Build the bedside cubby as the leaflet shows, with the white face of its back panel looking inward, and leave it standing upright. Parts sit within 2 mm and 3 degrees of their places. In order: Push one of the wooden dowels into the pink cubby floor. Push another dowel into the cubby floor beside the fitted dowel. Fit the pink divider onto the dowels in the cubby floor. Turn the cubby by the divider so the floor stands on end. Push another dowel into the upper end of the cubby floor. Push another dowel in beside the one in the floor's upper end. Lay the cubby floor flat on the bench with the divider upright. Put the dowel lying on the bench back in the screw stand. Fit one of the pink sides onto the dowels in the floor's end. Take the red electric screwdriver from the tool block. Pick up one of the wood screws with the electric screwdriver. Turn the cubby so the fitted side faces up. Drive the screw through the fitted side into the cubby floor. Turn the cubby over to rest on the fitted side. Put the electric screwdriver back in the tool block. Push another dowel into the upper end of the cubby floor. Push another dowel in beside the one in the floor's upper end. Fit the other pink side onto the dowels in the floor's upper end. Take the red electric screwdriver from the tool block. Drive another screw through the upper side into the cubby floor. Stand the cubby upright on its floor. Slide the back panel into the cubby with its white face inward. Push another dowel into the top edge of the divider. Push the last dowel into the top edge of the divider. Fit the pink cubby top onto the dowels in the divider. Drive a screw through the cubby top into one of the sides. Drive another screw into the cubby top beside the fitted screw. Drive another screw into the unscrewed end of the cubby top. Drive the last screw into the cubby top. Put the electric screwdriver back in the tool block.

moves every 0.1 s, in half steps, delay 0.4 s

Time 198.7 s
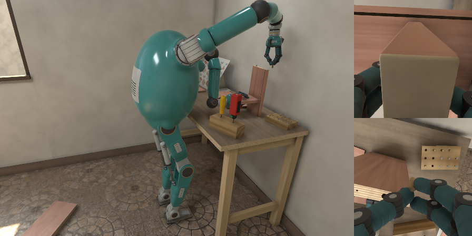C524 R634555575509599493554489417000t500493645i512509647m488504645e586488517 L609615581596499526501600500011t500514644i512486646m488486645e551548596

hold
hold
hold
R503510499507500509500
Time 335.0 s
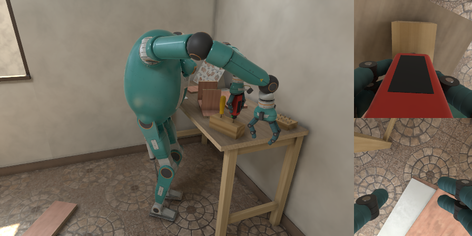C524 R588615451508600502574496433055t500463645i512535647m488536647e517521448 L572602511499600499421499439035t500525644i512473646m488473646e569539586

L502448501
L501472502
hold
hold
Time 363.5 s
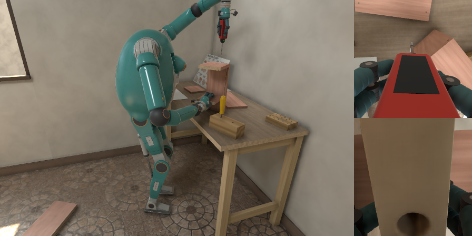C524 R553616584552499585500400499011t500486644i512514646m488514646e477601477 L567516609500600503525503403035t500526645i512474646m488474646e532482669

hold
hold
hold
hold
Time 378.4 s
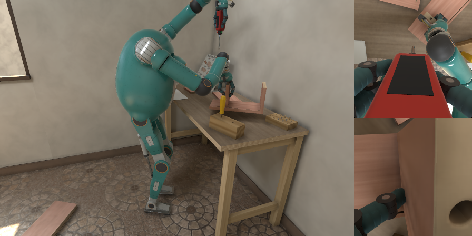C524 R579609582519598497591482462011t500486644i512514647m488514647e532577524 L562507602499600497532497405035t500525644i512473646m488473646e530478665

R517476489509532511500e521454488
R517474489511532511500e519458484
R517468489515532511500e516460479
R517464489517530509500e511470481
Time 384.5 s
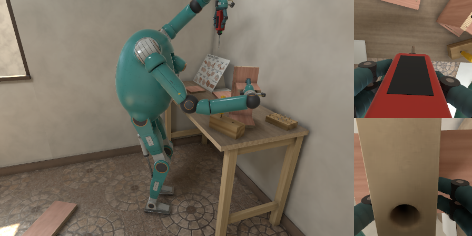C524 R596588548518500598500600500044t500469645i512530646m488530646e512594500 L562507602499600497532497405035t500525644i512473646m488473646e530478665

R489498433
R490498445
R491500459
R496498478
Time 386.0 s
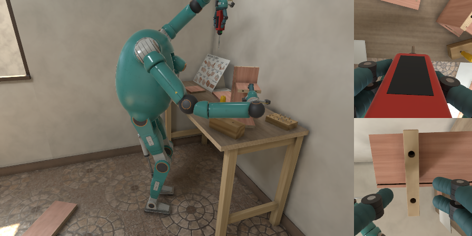C524 R592589523517500598500600500044t500469645i512530646m488530646e511590488 L562506602499600497532497405035t500525644i512473646m488473646e530478665

B512492464
B517488449
B520485441
B520485441
B517488448
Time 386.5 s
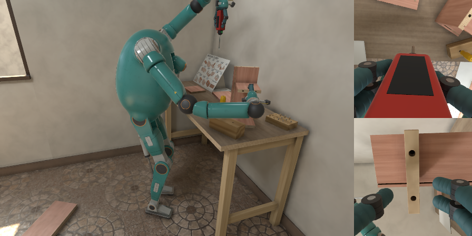C524 R591588518521500598500600500044t500469645i512530646m488530646e508590483 L564506598499600496528497404035t500525644i512473646m488473646e537477659

B512491461
B506495479
hold
hold
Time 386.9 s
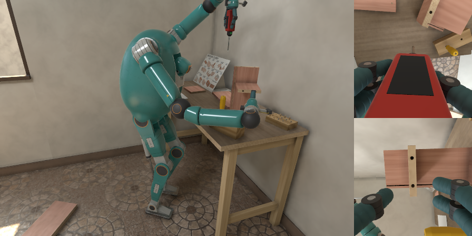C524 R586589489538500593500600500044t500469645i512530646m488530646e497590470 L573507572498600497511497401035t500525644i512473646m488473646e557478638

hold
hold
hold
Lt500456474m500540481
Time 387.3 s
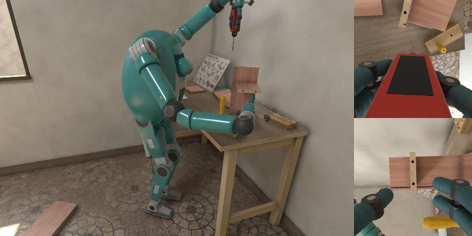C524 R582589481543500590500600500044t500469645i512530646m488530646e495590467 L574506564498600497506497400035t500525644i512473646m488473646e560477633

hold
hold
hold
L501502496500502500500
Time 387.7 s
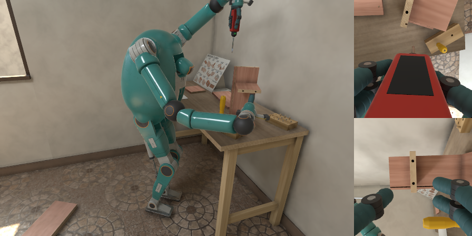C524 R582589481543500590500600500044t500469645i512530646m488530646e495590468 L574507564498600497506497400035t500525644i512473646m488473646e560478633

L500526481500510500500
L499552462502520499500
L498574448503526501500
L497584437501530502500
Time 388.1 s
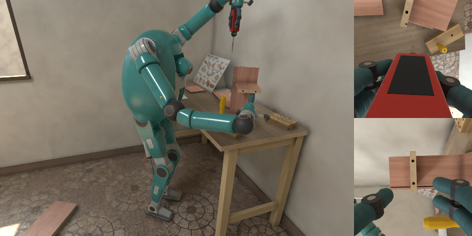C524 R582589481543500590500600500044t500469645i512530646m488530646e495590468 L574506564498600497506497400035t500525644i512473646m488473646e560478633

L496590436501534502500
L497588437500534500500
L497588437500532500500e517536447
L499590437500532500500e514538444
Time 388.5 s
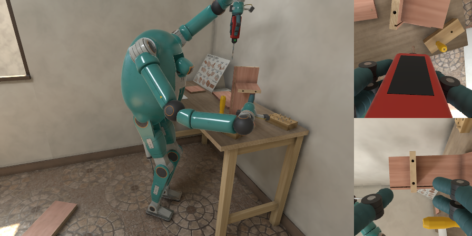C524 R582589481543500590500600500044t500469645i512530646m488530646e495590468 L574519555498600499490498400035t500525644i512473646m488473646e565484626

L499590437500532500500e513546442
L497588437499534498500e509548442
L497590439499534498500e505550443
L497590439497532499500e503552442
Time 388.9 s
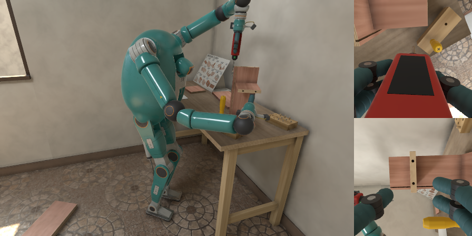C524 R582589481543500590500600500044t500469645i512530646m488530646e495590468 L573542540497600500463499407035t500525644i512473646m488473646e569493614

L497588439497532499500e499554443
L497584444499530498500e493552443
L497574450499526498500e491546450
L498562458497522499500e490540459
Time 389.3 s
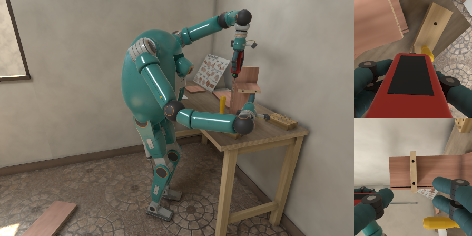C524 R582589481543500590500600500044t500469645i512530646m488530646e495590468 L573560528497600501443499418035t500525644i512473646m488473646e571504600

L499548466497518499500
L499532475497514499500
L500518487
L499506498500502500500
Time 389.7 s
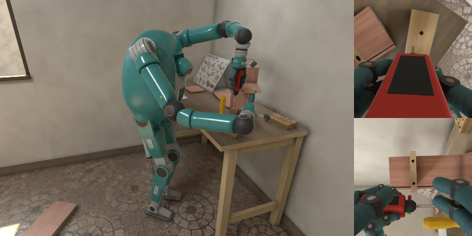C524 R582589481543500590500600500044t500469645i512530646m488530646e495590468 L572580514498600501425499433035t500525644i512473646m488473646e569515589

hold
hold
hold
hold
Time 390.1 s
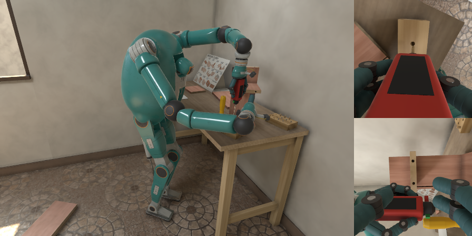C524 R582589481543500590500600500044t500469645i512530646m488530646e495590468 L572585511498600500421499439035t500525644i512473646m488473646e568518585

hold
hold
L502496499
hold
L500498500
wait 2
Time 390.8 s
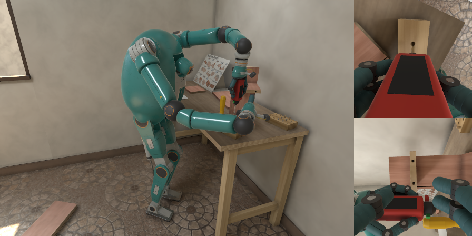C524 R582589481543500590500600500044t500469645i512530646m488530646e495590468 L572585511498600500421499439035t500525644i512473646m488473646e568518585

L497508499499502496500
L496520495497502492500
L497524497
L499520498
L500518500
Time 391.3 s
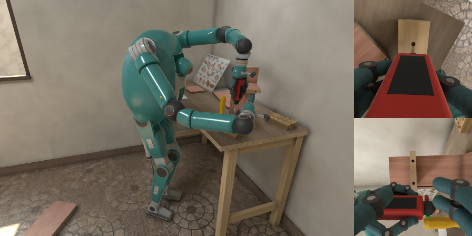C524 R582589481543500590500600500044t500469645i512530646m488530646e495590468 L572585511499600500421499439035t500525644i512473646m488473646e568519585

L500520500
L500524500
L500528500
L500536500
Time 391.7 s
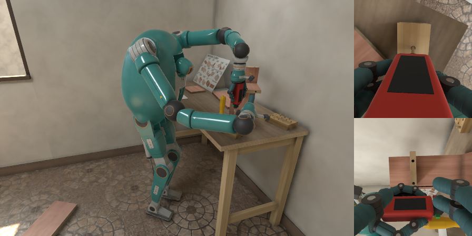C524 R582589481543500590500600500044t500469645i512530646m488530646e495590468 L572591511501600499421501439035t500525644i512473646m488473646e568521585

L500544500
L500540500
L499526498
L500512500
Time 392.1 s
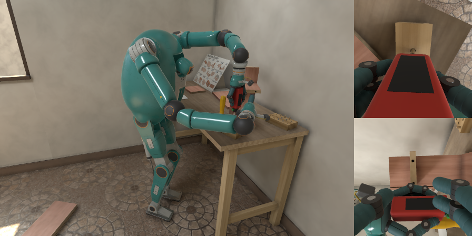C524 R582589481543500590500600500044t500469645i512530646m488530646e495590468 L572599511501600499421501439035t500525644i512473646m488473646e568525584

hold
hold
hold
hold
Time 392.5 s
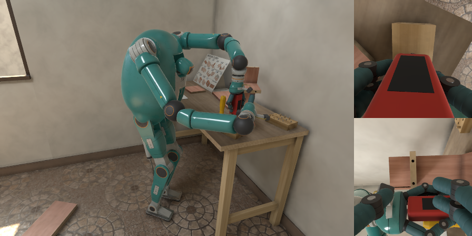C524 R582589481543500590500600500044t500469645i512530646m488530646e495590468 L572604511501600499421501439035t500525644i512473646m488473646e568529584

L500500500t500475490i500521494m500522493
Lt500499500i500501500m500501500
Lt500501500i500499500m500499500
Lt500502500i500498500m500498500
L500496500t500502500i500497500m500497500
Lt500508500i500492500m500493500
L500498500t500510501m500493500
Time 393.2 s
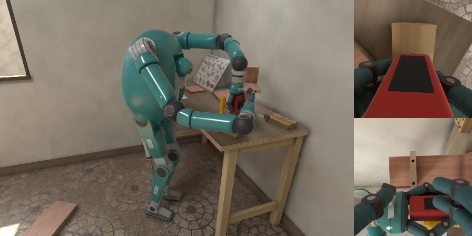C524 R582589481543500590500600500044t500469645i512530646m488530646e495590468 L572604511501600499421501439039t500527644i512471646m488471646e568529584

Lt500508501i500495500
hold
hold
R482484479 L498468501
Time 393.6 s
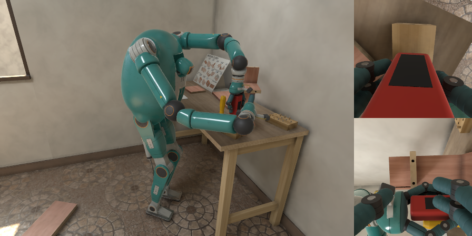C524 R582589481543500590500600500044t500469645i512530646m488530646e495590468 L572604510502600499421501439048t500532645i512466646m488467646e568528584

R464470458 L498436501
R454466448 L498420501
R457470452 L498420501
R466472459 L500414500
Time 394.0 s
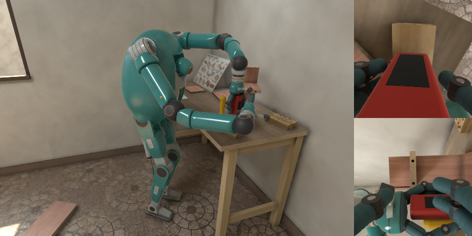C524 R582589480542500591500600500044t500469645i512530646m488530646e494590467 L572603511501600499421501439057t500538645i512463646m488463646e568527584

R475480471 L499412498
R486490486 L500404489
R496496495 L500394483
R500498500 L500392481
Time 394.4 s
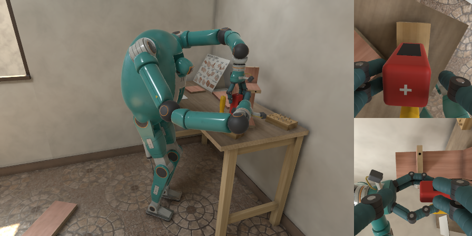C524 R573581469543500590500600500044t500469645i512530646m488530646e489587461 L572586511502600499421501439057t500538645i512463646m488463646e568517586

L500394481
L498406484
L499420485
L499438490
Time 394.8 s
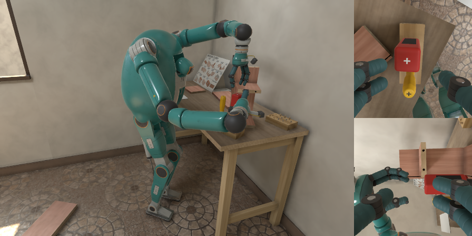C524 R570579466543500590500600500044t500469645i512530646m488530646e488587460 L572561508501600499421501439057t500538645i512463646m488463646e563507583

L500454494
L501476496
L501492497499500498500
L500500500
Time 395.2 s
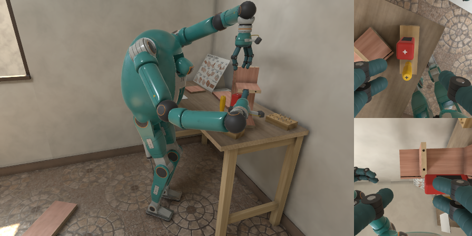C524 R570579467543500590500600500044t500469645i512530646m488530646e488587460 L571543505501600499421500439057t500538645i512463646m488463646e556499577

hold
hold
hold
B501499506
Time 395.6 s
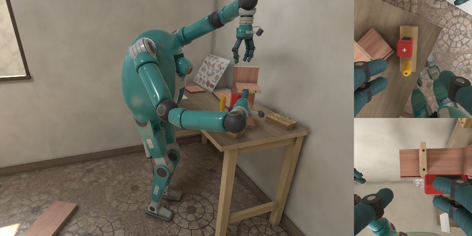C524 R570579467543500590500600500044t500469645i512530646m488530646e488587460 L571540504502600499420501439057t500538645i512463646m488463646e554498576

B503497517
B506495529
B508493540
B510492551
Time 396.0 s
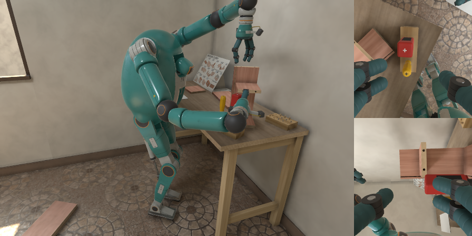C524 R571579468542500591500600500044t500469645i512530646m488530646e488587460 L572540505502600499421501438057t500538645i512463646m488463646e554498576

B512491559
B513490566
B514489572
B515488575
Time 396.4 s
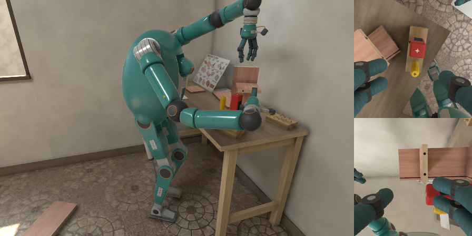C524 R587579477529500596500600500044t500469645i512530646m488530646e504587459 L583540515502600499430501428057t500538645i512463646m488463646e555498582

B515488577
B515488577
B515488574
B514489570
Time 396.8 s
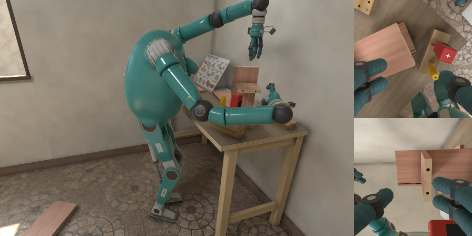C524 R607579495510500599500600500044t500469645i512530646m488530646e532587461 L596540531502600500445501416057t500538645i512463646m488463646e556498593

B512490563
B511491555
B509492547
B507494537
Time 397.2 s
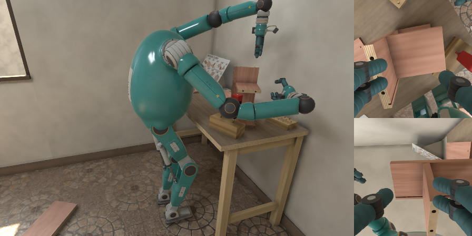C524 R626579521487500599500600500044t500469645i512530646m488530646e560587471 L607540553502600500466501406057t500538645i512463646m488463646e554498605

B505496525
B503498513
hold
L498500499
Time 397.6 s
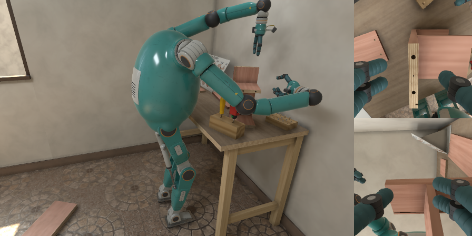C524 R635579539473500596500600500044t500469645i512530646m488530646e577587480 L611540569502600500480501402057t500538645i512463646m488463646e551498612

hold
hold
hold
R501512503490494487500t500504500i500496500m500496500
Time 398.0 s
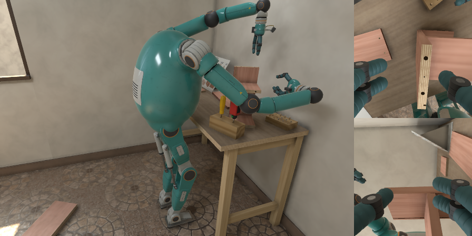C524 R636579542471500596500600500044t500469645i512530646m488530646e580587482 L612540571502600501482501402057t500538645i512463646m488463646e551498613

R501524507479486472500t500512500i500489500m500489500
R501530509472482464500t500512500i500489500m500489500e530458495
R501536509469480461500t500511500i500489500m500489500e528456490
R502536510468478458500t500511496i500492498m500491498e528458496
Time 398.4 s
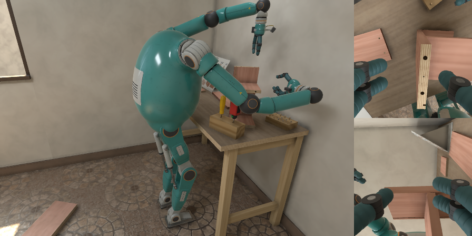C524 R636581543469504595504600497043t500470645i512529646m488530646e581586482 L612540571502600501482501402057t500538645i512463646m488463646e551498613

R502538510469476459500t500503500i500498500m500498500e527458498
R502538510469474461500t500509497i500493498m500493498e523460501
R503538508467472460500t500521490i500483494m500483494e520468508
R504538510469472461500t500502500i500498500m500498500
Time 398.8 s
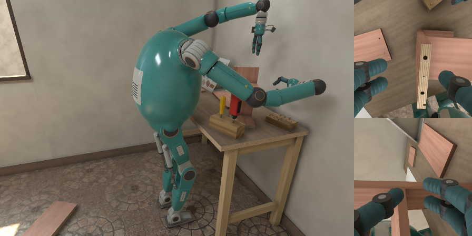C524 R636589544460534585534592479015t500484645i512517646m488517646e587577481 L612540571502600501482501402057t500538645i512463646m488463646e551498613

R504536510469472461500t500490504i500505503m500505503
R504536510468470463500
R503536508468470463500
R502538510468470463500
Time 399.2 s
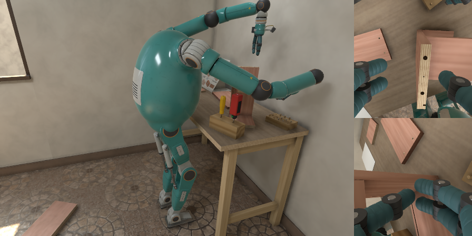C524 R637598546459565564564570470000t500497640i512507643m488507643e591570483 L612540571502600501482501402057t500538645i512463646m488463646e551498613

R502538510470470464500i500501500m500501500
R504538510469470465500
R503538508469470465500
R503534508472472469500
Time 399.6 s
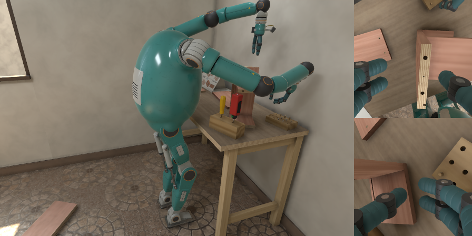C524 R638607547470588537587541474013t500484645i512514647m488514647e593567486 L612540571502600501482501402057t500538645i512463646m488463646e551498613

R503530508477476473500
R502524505482482480500
R501518503486488486500
R501508503493494491500
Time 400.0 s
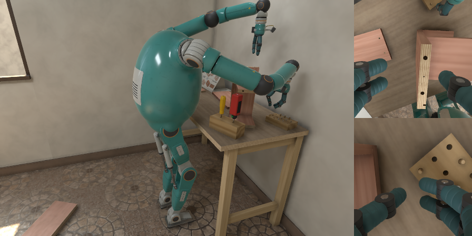C524 R639616549491599508599510492014t500484645i512515647m488515647e594567489 L612540571502600501482501402057t500538645i512463646m488463646e551498613

hold
hold
hold
hold
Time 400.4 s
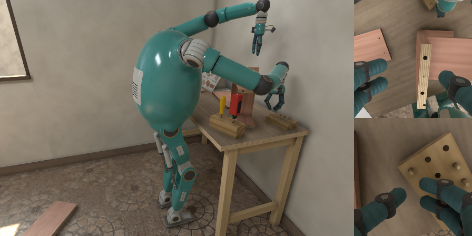C524 R640619549500600500600500499014t500484645i512515647m488515647e594567491 L612540571502600501482501402057t500538645i512463646m488463646e551498613

R497528503499498502500
R494552508
R497554507
R500536504
R499520502
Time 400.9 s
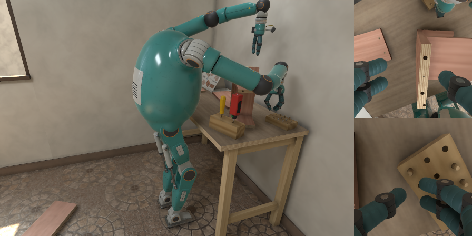C524 R640621549500600500600500500014t500484645i512515647m488515647e594568491 L612540571502600501482501402057t500538645i512463646m488463646e551498613

hold
hold
hold
hold
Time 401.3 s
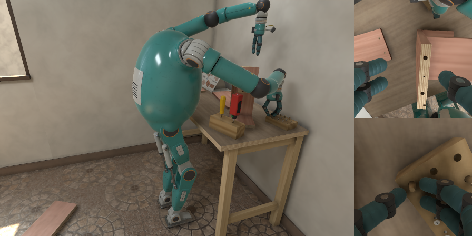C524 R639630551499600500600501500014t500484645i512515647m488515647e592572493 L612540571502600501482501402057t500538645i512463646m488463646e551498613

Rt500505500i500495500m500495500
hold
R501500498i500495500m500495500
Rt500505500i500495500m500495500
Ri500495500m500495500
Rt500502500i500497500m500495500
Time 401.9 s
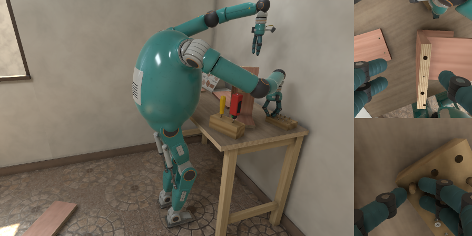C524 R639630551500600500600500500008t500487645i512512647m488512647e592572493 L612540571502600501482501402057t500538645i512463646m488463646e551498613

Rt500502499i500497499m500499499
Rt500505497i500495497m500498498
Rt500506497i500494497m500498498
Rt500506497i500493497m500497498
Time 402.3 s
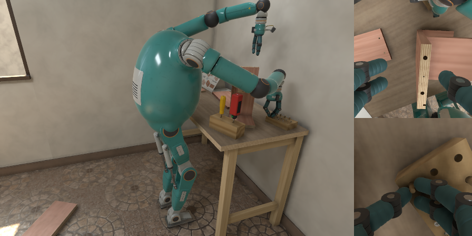C524 R639629550500600500600500500001t500490646i512509647m488507647e592572493 L612540571502600501482501402057t500538645i512463646m488463646e551498613

Rt500505498m500497499
Rm500498500
hold
hold
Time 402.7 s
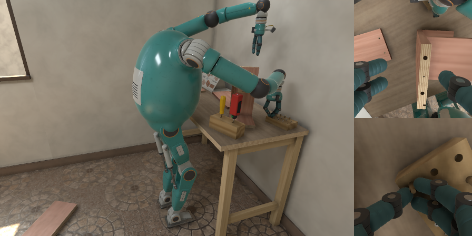C524 R639630550500600500600500500000t500492645i512509647m488504645e592572493 L612540571502600501482501402057t500538645i512463646m488463646e551498613

R500498500t500507497i500492497m500498499
R500494500t500511495i500488495m500495497
R500490500t500513494i500487494m500493497
R500488500i500486494
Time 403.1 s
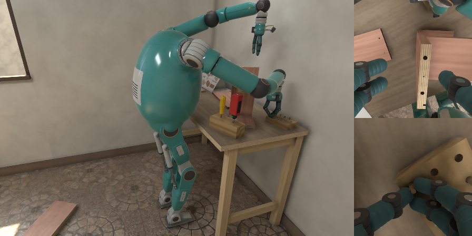C524 R639630550500600500600500500000t500492645i512509647m488503645e592572493 L612540571502600501482501402057t500538645i512463646m488463646e551498613

R500488500
R500488500
R500492500
hold
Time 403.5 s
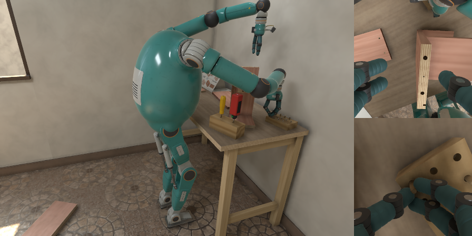C524 R639627550500600500600500500000t500493644i512509647m488501644e593571492 L612540571502600501482501402057t500538645i512463646m488463646e551498613

hold
L488494528
L479486556
L469480578499500502500
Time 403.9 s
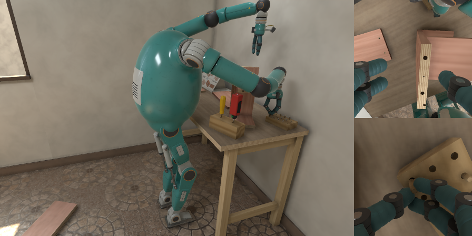C524 R639626550500600500600500500000t500493644i512509647m488501644e593570492 L612540571502600501482501402057t500538645i512463646m488463646e551498613

L463478589
L461478592
L461478592
L462480590
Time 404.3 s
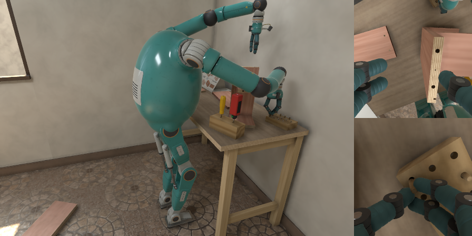C524 R639626551500600500600500500000t500493644i512509647m488501644e593570492 L607536584502600501482501402057t500538645i512463646m488463646e548496625

L465480585
L470482572
L475486561
L480490548
